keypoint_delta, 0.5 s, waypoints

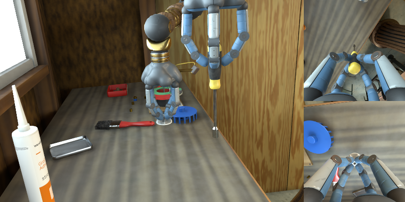R 10 358 909, -1 100 0, -72 -1 -70, 12, tips 0 -14 178, 15 -1 178, 0 17 178, -16 -1 178. L 130 134 651, 0 100 0, 21 0 98, 26, tips 0 23 177, 22 0 178, 0 -23 178, -21 0 178. Base. Camera 1383, -3 32 95, 100 9 0

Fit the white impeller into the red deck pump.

R503448610493500493510500510t500513493i482500489m500481488r517502490 L500499502497501484503501513t502484491i482497491m501524486r515501492 B500500500
